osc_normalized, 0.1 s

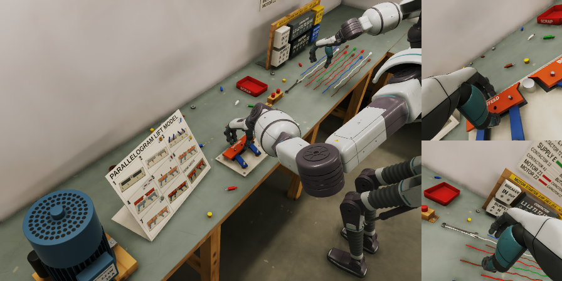R 582 -331 154, 0 0 -100, 97 -22 0, 64, tips 21 16 153, 34 100 155, 9 100 154. L 606 397 53, -1 2 -100, -100 2 1, 44, tips 21 -23 153, 34 -88 155, 9 -89 154. Base. Camera -5 1363 1085, 47 -58 -67, -78 -63 0

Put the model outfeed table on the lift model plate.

[0.000, 0.000, 0.000, 0.000, 0.000, 0.000, -0.07, 0.000, 0.000, 0.000, 0.000, 0.000, 0.000, 0.000, 0.000, 0.000, 0.001, 0.000, -0.004, 0.000, 0.000, 0.000, 0.49, -0.006, 0.069, 0.013, 0.006, -0.037, 0.006, 0.000, -0.031, 0.006, 0.000, 0.000, 0.000]
